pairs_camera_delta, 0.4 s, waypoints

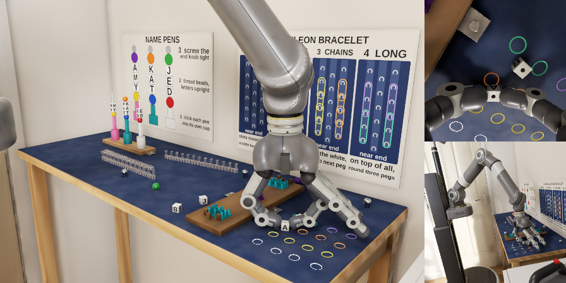R 134 152 696, 6 97 25, 98 -1 -20, 11, tips 0 -20 158, 30 124 158, 0 14 160, -30 124 157. Base. Camera 336, 0 -97 -26

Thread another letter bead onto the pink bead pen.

position x=-2 y=-9 z=+0 rotation rx=+0.0 ry=-1.0 rz=-0.2 grip=-11 thumb thumb_x=+0 thumb_y=+4 thumb_z=-2 index index_x=+0 index_y=-11 index_z=+9 middle middle_x=+0 middle_y=-5 middle_z=-2 ring ring_x=+0 ring_y=-13 ring_z=+11 | base forward=+0 left=+0 turn_left=+0.0
